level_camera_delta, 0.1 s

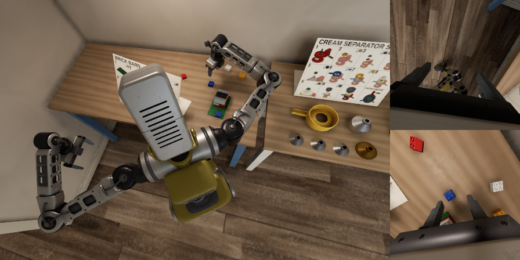R 30 799 713, -13 99 11, 67 0 74, 56. L -599 755 215, 0 100 0, 20 0 98, 110. Base. Camera 907, -9 92 39, 100 10 0

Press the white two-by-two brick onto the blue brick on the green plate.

R534507535500500500500 B500500500
